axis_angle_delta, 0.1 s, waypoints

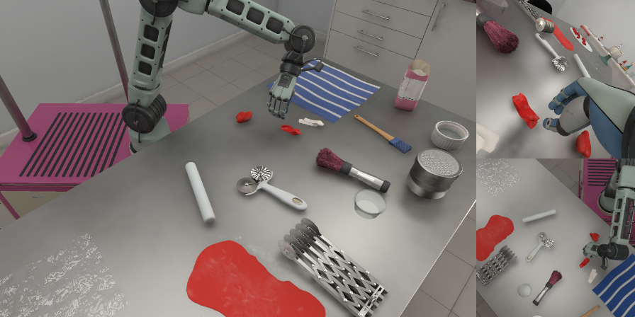R 759 -261 59, -1 -3 -100, -45 -89 3, 15, tips 13 26 105, 18 53 105, 3 54 105, -10 54 102, -24 56 92. Camera 626 -1106 697, -1 71 -71, 100 1 0

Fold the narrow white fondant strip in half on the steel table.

position: 1.0 0.6 -0.2; rotation: 0.00 0.01 -1.00 6.0; gripper: 1.3; thumb: 0.0 0.3 0.0; index: 0.0 -0.1 0.0; middle: 0.0 0.0 0.0; ring: 0.0 -0.1 0.1; little: 0.1 -0.1 0.0
